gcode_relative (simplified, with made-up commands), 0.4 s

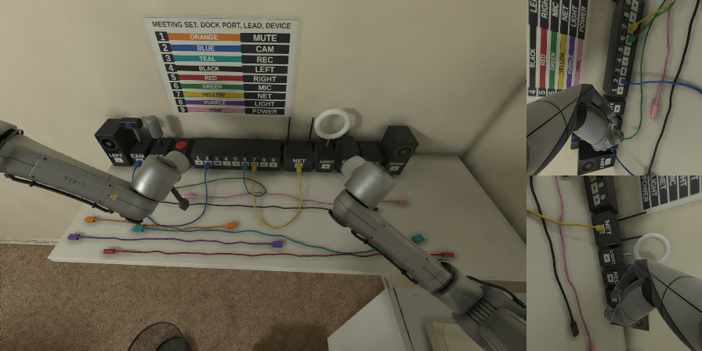R 594 -295 102, 22 -59 -77, 94 33 1, 10, tips 15 32 135, 16 70 135, 7 47 80, -11 43 71. L 620 285 102, 27 58 -77, -91 41 -1, 7, tips 16 -34 135, 17 -67 136, 7 -47 80, -11 -43 71. Base. Head 0 47. Camera 136 0 633, 68 0 -73, 0 -100 0

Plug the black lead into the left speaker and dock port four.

T1 G91 G1 X-17.0 Y-36.2 Z-10.9 A-0.3 B-0.1 C-15.2 S10.6
T2 G91 G1 X-13.1 Y55.0 Z-10.8 A0.2 B0.4 C15.1 S6.8
